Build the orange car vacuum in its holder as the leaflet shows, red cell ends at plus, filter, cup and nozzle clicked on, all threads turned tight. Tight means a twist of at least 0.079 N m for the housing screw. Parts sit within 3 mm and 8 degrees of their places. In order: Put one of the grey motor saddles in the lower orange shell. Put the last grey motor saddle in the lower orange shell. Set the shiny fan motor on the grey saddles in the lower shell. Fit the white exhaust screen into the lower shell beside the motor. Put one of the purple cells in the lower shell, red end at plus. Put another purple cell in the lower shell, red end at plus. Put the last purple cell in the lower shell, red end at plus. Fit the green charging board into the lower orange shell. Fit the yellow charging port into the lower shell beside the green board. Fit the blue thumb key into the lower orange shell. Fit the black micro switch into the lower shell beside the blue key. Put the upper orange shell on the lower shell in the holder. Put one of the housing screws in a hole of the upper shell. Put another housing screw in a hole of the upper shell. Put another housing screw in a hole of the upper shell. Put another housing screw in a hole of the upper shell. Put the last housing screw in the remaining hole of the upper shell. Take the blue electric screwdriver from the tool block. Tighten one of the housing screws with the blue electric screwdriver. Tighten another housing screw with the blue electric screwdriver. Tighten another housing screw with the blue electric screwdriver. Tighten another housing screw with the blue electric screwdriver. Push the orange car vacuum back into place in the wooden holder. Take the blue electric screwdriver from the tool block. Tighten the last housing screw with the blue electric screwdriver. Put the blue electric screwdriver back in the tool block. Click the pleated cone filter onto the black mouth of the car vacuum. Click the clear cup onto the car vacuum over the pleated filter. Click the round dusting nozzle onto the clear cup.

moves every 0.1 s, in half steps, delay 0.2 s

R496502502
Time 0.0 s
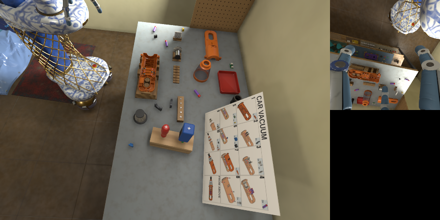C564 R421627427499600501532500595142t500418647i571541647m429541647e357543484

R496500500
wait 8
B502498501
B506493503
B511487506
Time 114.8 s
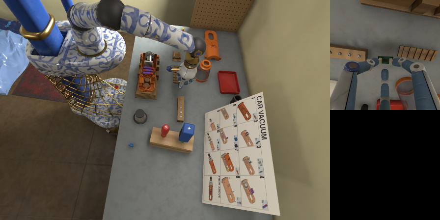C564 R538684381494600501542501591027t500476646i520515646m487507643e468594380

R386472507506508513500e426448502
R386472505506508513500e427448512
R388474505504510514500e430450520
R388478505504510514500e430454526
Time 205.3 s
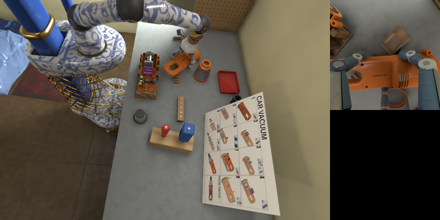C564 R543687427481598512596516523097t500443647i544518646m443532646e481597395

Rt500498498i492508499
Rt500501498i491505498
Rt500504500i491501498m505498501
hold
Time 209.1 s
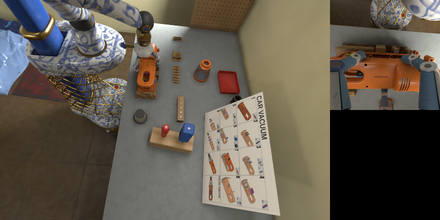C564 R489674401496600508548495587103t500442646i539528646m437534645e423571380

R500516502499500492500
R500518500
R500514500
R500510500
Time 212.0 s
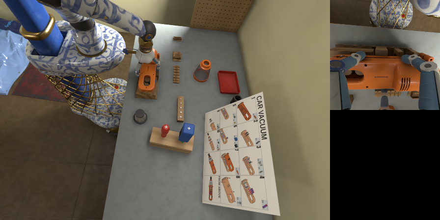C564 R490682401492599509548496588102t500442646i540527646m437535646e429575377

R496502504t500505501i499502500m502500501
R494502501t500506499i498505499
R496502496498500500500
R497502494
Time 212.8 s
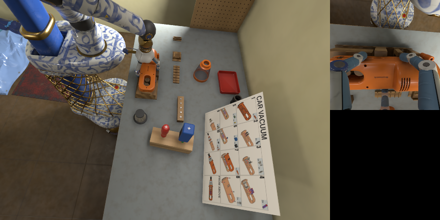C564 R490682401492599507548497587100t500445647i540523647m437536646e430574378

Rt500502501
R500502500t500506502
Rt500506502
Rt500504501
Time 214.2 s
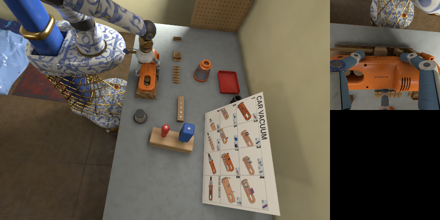C564 R490683401492599507548497588105t500440647i541524647m436537646e430574378

Rt500489500i521512500m492505500
Rt500492500m498501500
hold
hold
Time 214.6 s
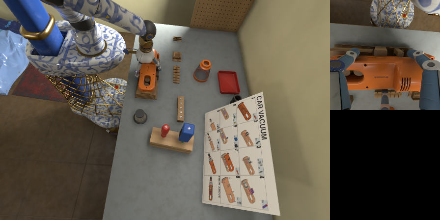C564 R490683401492599507548498588134t500428647i559534647m426543646e430574378

R500498500
R500494500
R500490500
R500480500
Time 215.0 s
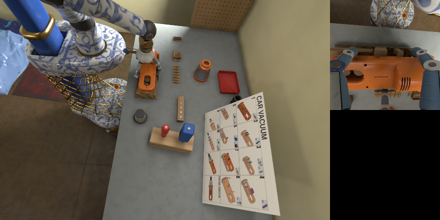C564 R490682401492599507548498588138t500425647i564537647m429541646e430574378

R500470500m502499501
R500470500m503498501
R502476500m504498500
Rm504498500
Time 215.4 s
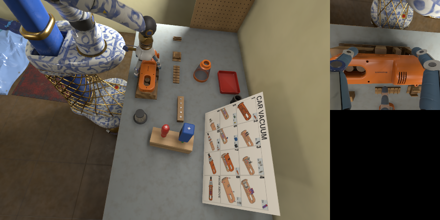C564 R490677401492599507548498588138t500425647i564537647m429541647e428572379

R500496500m504498500
hold
hold
R506482495t500502500i498499500m501499500e494500499
R517466488500502500500t500507500i494496500m506497500e494500499
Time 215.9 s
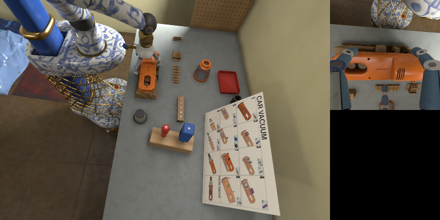C564 R490675401492599507548498588133t500425647i564537647m435538647e427571380

R546470465498508498500t500511500i490494500m509495500e517510492
R576482443496514498500t500510500i491494500m509495500e546524481
R591492431498516500500t500507500i491495500m509495500
R593498429498516498500t500505500i490495500m509495500
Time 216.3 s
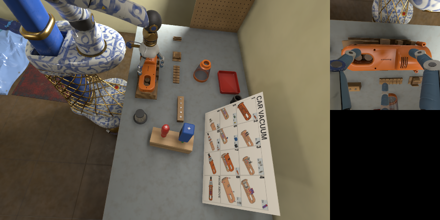C564 R497670396493600507552498586116t500434647i557533647m442534647e427572380

R595504429496516496500t500505500i490495500m509495500
R593510429494518497500t500506500i490494500m509494500
R591522429493520495500t500507500i490494499m509494500
R587536432491520493500t500508500i490494495m509494498e567558484
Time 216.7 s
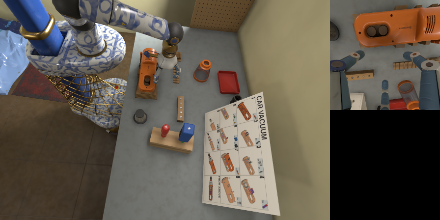C564 R518670381494600506562499578095t500441647i546527647m452528647e442581374

R579552437491520493500t500508500i490494491m510494494
R568564444491518493500t500508500i489494487m511494490
R542558463493512493500t500510496i490494490m511494487
R520544482493506495500t500511492i491494494m510495491
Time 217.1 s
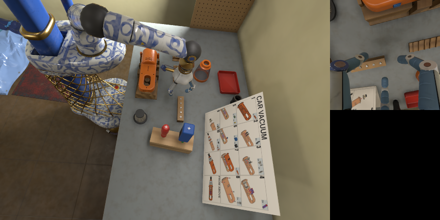C564 R536679367497600503573500568070t500450647i533519641m464520644e457594371

R505526493t500512488i491495498m509495495
R504512498t500512489i490494499m509495498
Rt500510493i495498500m510494499
Rt500507497i496497500m504497500
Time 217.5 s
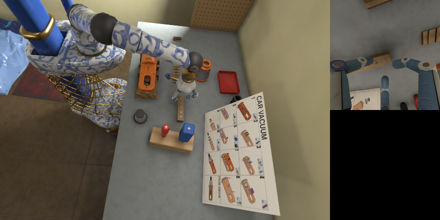C564 R540687363499600500576501565042t500465637i522512633m476514633e462601371

Rt500505499i497498500m504498500
Rt500505500m502499500
Rt500505500
Rt500507500
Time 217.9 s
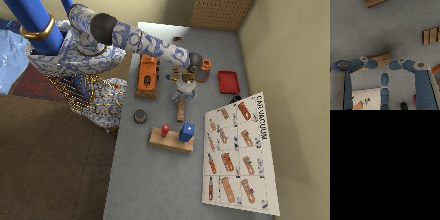C564 R540687363500600499576501565027t500474632i516509633m483510632e462601371

hold
Rt500501499i498499499m502499499
Rt500505496i491495494m510494494
Rt500501500i499500500m501499500
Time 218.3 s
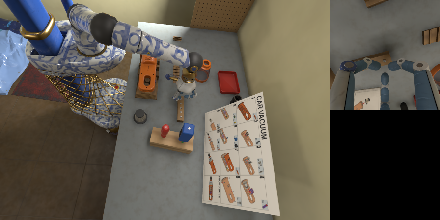C564 R540687363500600499576500565020t500481632i515508632m484509632e462601371

Rt500506498i494497496m506497496
Rt500499502i505503503m495503503
Rt500499502
hold
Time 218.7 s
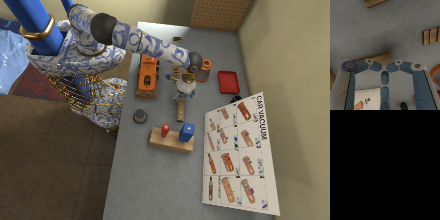C564 R540687363500600499576500565010t500485630i510506630m490506629e462601371

hold
R500510500
R500522500
R500532500502500500500
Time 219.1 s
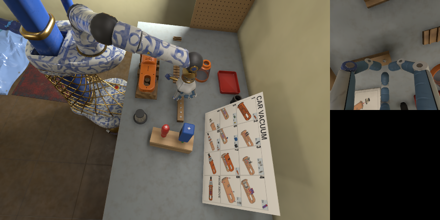C564 R540688363500600499576500565018t500483633i514509632m485509632e462601371

R498536500
R500528498
R500516500
hold
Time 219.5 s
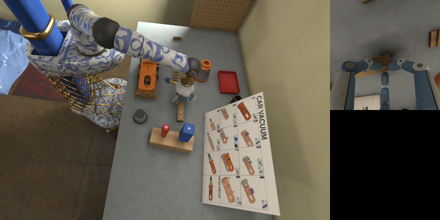C564 R540695363500600500576500565018t500483633i515509632m485509632e463604370

hold
R500504500t500505501i497498501m504498501
hold
Ri496498500
Rt500504500i496498500m504497500
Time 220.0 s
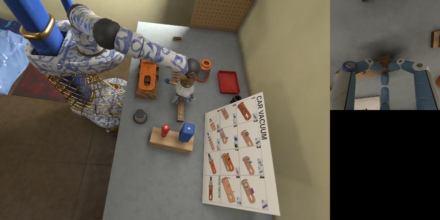C564 R540695363500600500576500565015t500485632i514508632m486508632e464604369

Rt500504500i496498500m504497500
Rt500504500i496498500m504498500
Rt500498501i501500501m502499501
Rt500502498i496497497m504498497
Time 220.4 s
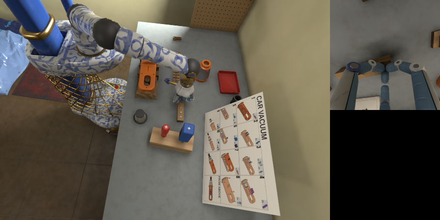C564 R540695363500600500576500565005t500490632i509506632m491505632e464604369

hold
Ri496498497
R498500500
R500494500
R500486500e496500498
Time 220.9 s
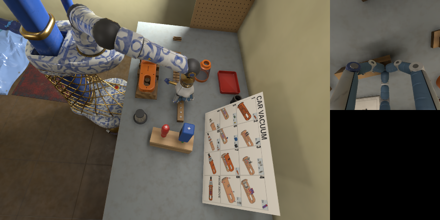C564 R540695363500600500576500565004t500490632i509505631m491505632e464604369

R500480500
R498478500t500503498i496498497m504497497
R500476500t500504498i495497497m505497497
R498470504m505496496
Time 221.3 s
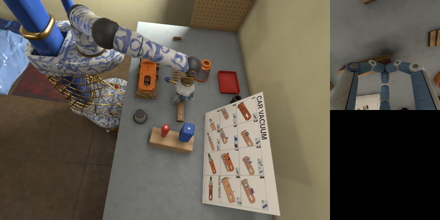C564 R540692363500600500576500565003t500490632i509505631m492505632e463604369

R495460511t500505497i494496496m506496496
R484458534500496500500i493496495m507496495
R466462570500488500500t500506496i492496494m507495494
R453468598500484502500i491495494m508495494e464442516
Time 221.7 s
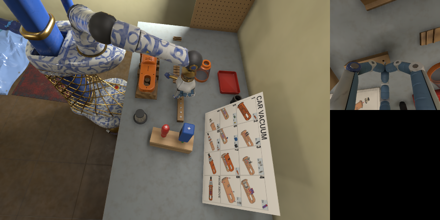C564 R539685365500600500576500566003t500490632i509505632m492505632e461600371

R448474609500484502500e464446520
R448478611502484502500t500507495i490495493m509494493
R448478611502482502500t500508494i489494491m509494492
R448478612502482502500m510493491
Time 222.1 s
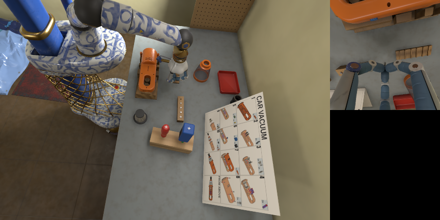C564 R529679385501600499568500574003t500490632i509505632m492505632e454587375

R446480611502482502500t500509493i488494490m511493490e480460532
R446478611502482502500e481466532
R448478611502484502500t500510493i487493489m512492490e486468536
R458490591502486502500t500510492i486492488m512492489
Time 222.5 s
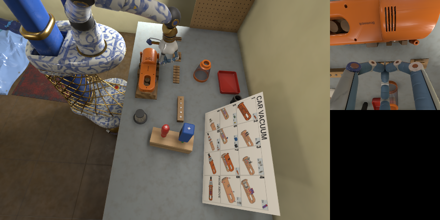C564 R517674409501600499557500582003t500490632i509505632m492505632e449577383

R474508557502490502500t500511492m513491488
R489514527t500511491i485492486m514491487
R495510513502498502500
R497504506t500512490i484491485m515490486
